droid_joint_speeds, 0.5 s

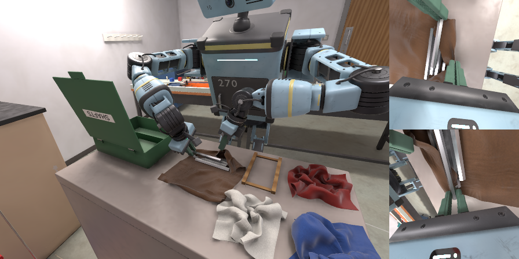R joints 116 19 -116 85 122 -77 -32, 426 -90 28, -50 4 -87, 86 -5 -50, 13. L joints 105 31 -99 123 71 -62 -1, 376 23 50, 4 -35 -94, -99 8 -7, 2. Torso joints 417. Base. Camera 946 226 420, -78 -44 -44, -47 88 -5

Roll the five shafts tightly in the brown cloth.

[0.00, 0.00, 0.00, 0.00, 0.00, 0.00, 0.00, 0.92, 0.00, 0.00, 0.00, 0.00, 0.00, 0.00, 0.00, 1.00, 0.000, 0.000, 0.000, 0.000]
